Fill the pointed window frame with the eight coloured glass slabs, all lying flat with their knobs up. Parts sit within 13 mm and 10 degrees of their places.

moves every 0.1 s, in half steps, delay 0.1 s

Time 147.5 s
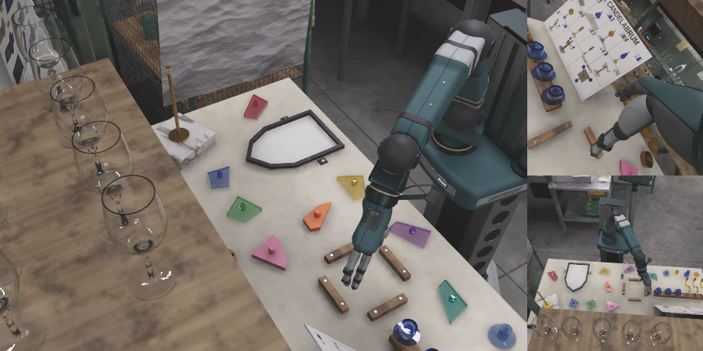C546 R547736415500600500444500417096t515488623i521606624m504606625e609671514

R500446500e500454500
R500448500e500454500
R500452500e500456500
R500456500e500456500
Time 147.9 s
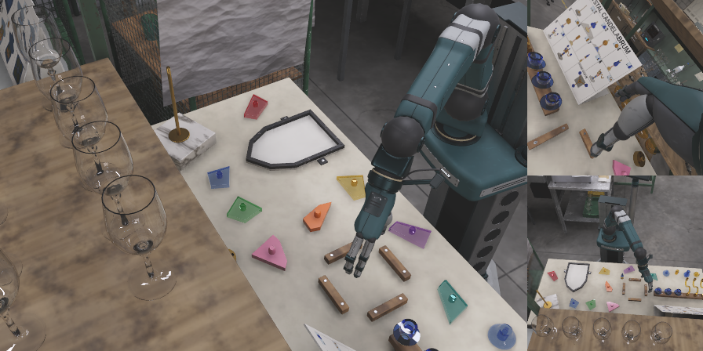C546 R547725415500600500444500417096t515488623i521606624m504606625e609662514

R500458500e500456500
R500456500e500456500
R500454502e500456500
R500456502e500456500
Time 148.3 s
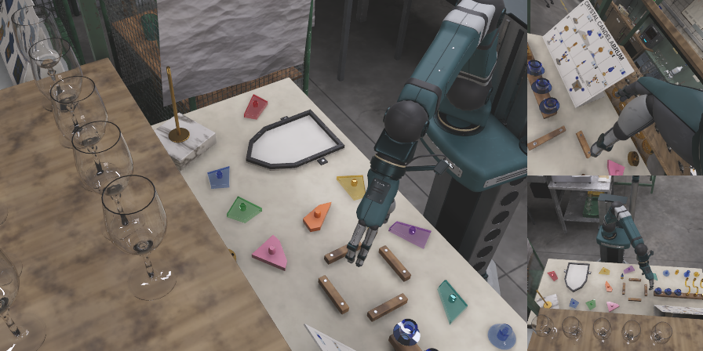C546 R547716415500600500444500417096t515488623i521606624m504606625e609652514

R500456500e500456500
R500458500e500456500
R500456500e500456500
R500456500e500456500
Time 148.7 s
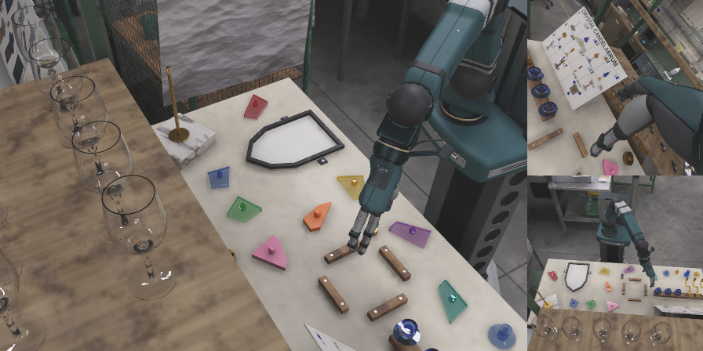C546 R547707415500600500444500417096t515488623i521606624m504606625e609643514

R500454500e500456500
R500456500e500456500
R500458500e500456500
R500458500e500456500
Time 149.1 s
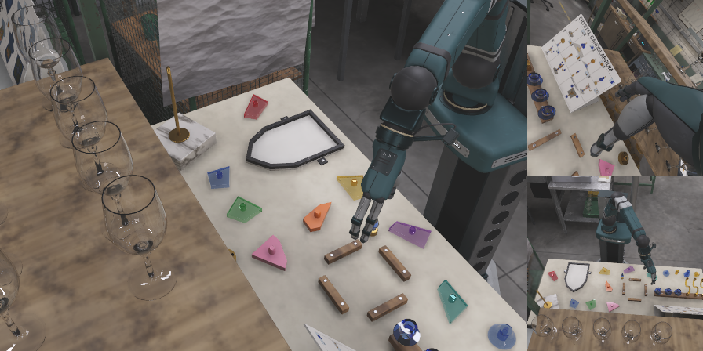C546 R547697415500600500444500417096t515488623i521606624m504606625e609634514

R500456502e500456500
R500454502e500456500
R500456500e500456500
R500456500e500456500
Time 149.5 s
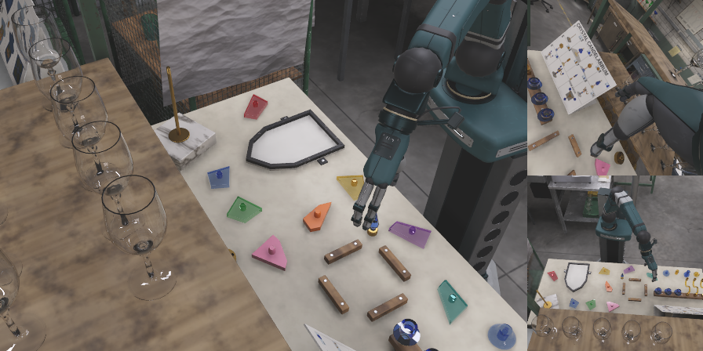C546 R547688415500600500444500417096t515488623i521606624m504606625e609625514

R500458500e500456500
R500454500e500456500
R500456500e500456500
R500456500e500456500
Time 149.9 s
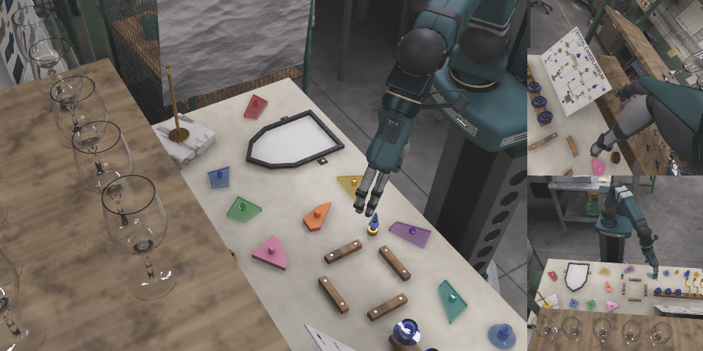C546 R547679415500600500444500417096t515488623i521606624m504606625e609616514

R500458500e500456500
R500456500e500456500
R500456502e500456500
R500456502e500456500
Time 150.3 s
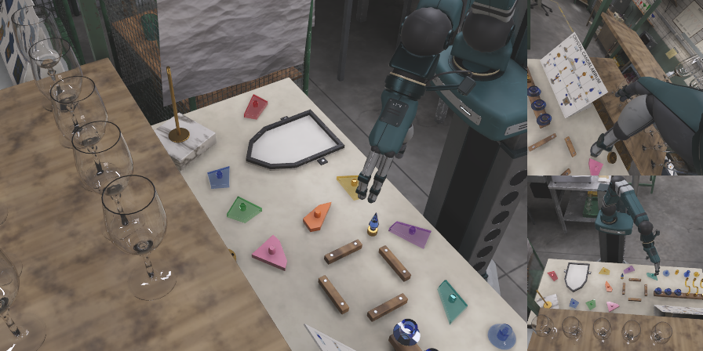C546 R547670415500600500444500417096t515488623i521606624m504606625e609607514

R500456500e500456500
R500456500e500456500
R500458500e500458500
R500456500e500458500
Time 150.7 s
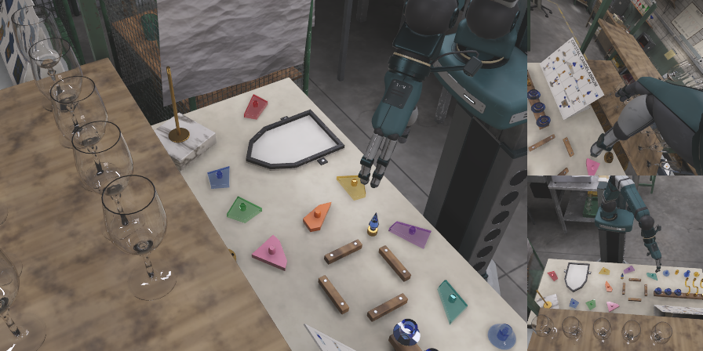C546 R547661415500600500444500417096t515488623i521606624m504606625e609598514

R500456500e500458500
R500458500e500458500
R500460502e500458500
R500462502e500458500
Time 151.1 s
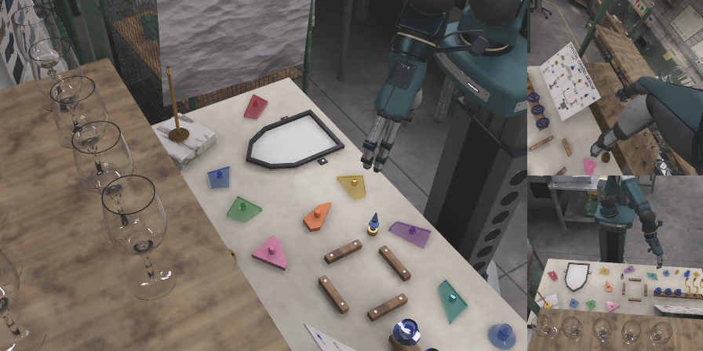C546 R547652415500600500444500417096t515488623i521606624m504606625e609589514

R500468500e498458500
R500474500e498466498
R500482500e500478500
R500490500e500488500
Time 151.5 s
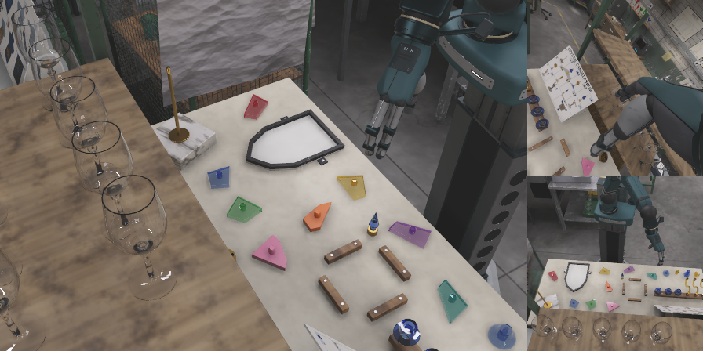C546 R547646415500600500444500417096t515488623i521606624m504606625e609582514

hold
hold
hold
hold
